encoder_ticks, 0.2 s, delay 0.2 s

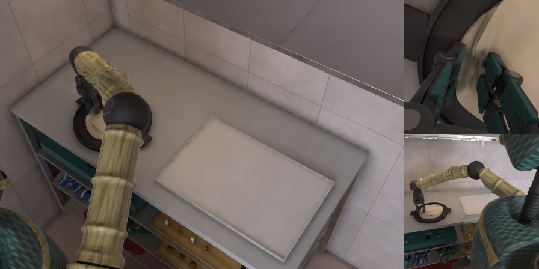R joints 110 -22 53 59 -47 -66 64, 733 394 40, 0 0 -100, 2 -100 0, 26. Torso joints 553. Camera -16 -600 1340, 51 35 -78, 55 -83 -1
3301,1800,2654,2719,1508,1291,2776,26,553

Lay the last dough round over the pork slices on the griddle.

3346,1830,2682,2754,1515,1269,2779,26,553
